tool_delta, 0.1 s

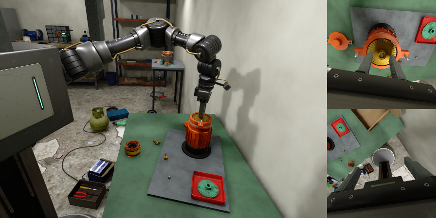R -119 18 217, 0 100 0, -39 0 -92, 110. L 193 368 709, 0 100 0, -37 0 -93, 41. Base. Camera 1372, 2 45 89, 100 -4 0

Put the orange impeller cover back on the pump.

R499500500 L487458486500500499519
